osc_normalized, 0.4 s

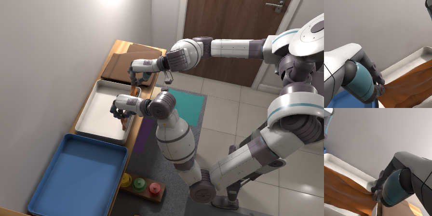R 710 75 506, 36 3 -93, 93 -1 36, 0, tips 20 44 154, 31 58 153, 5 57 152. L 714 266 508, 36 -3 -93, -93 0 -36, 0, tips 22 -39 152, 30 -56 153, 6 -55 151. Base. Camera 420 898 1522, 10 -57 -82, -97 -23 4

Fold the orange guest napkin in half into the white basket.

[0.171, -0.003, -0.074, 0.006, 0.022, 0.001, 1.00, 0.000, 0.000, 0.000, 0.000, 0.000, 0.000, 0.000, 0.000, 0.000, 0.163, -0.002, -0.081, -0.004, 0.014, 0.000, 1.00, 0.000, 0.000, 0.000, 0.000, 0.000, 0.000, 0.000, 0.000, 0.000, 0.000, 0.000, 0.000]
